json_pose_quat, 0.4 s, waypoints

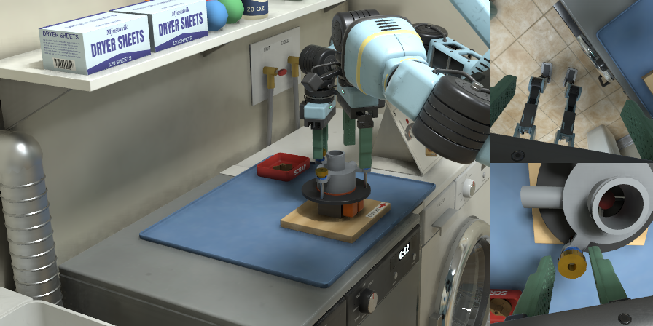R 419 -442 154, 0 0 -100, 41 91 0, 37. L 432 -20 306, 0 0 -100, 0 -100 0, 110. Base. Camera 735 1301 794, -8 -93 -35, -99 10 -5
{"right": {"position": [0.419, -0.442, 0.154], "rotation": [0.001, 0.212, 0.977, -0.001], "gripper": 0.037}, "left": {"position": [0.432, -0.020, 0.306], "rotation": [0.000, 1.000, 0.000, 0.000], "gripper": 0.110}, "base": [0.000, 0.000, 0.000]}

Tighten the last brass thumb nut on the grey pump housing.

{"right": {"position": [0.420, -0.441, 0.154], "rotation": [0.002, -0.244, 0.970, -0.001]}}
